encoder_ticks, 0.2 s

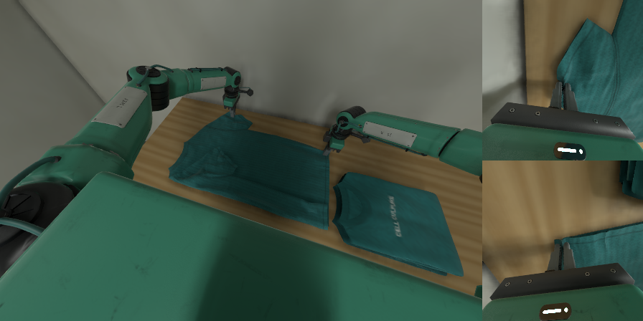R joints 85 32 -110 78 -90 67 -44, 668 -217 16, -1 -1 -100, -100 0 1, 6. L joints 82 25 -106 49 98 -70 -68, 770 284 22, 0 0 -100, -100 1 0, 5. Torso joints 655. Base. Head 18 57. Camera 124 22 632, 51 17 -84, 31 -95 0
3010,2414,794,2932,1028,2810,1552,6,2979,2334,837,2600,3163,1251,1278,5,655,0,0,2048,2256,2697

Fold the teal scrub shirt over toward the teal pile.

3017,2423,797,2948,1032,2814,1556,7,2999,2363,838,2659,3154,1241,1308,7,655,0,0,2048,2256,2697
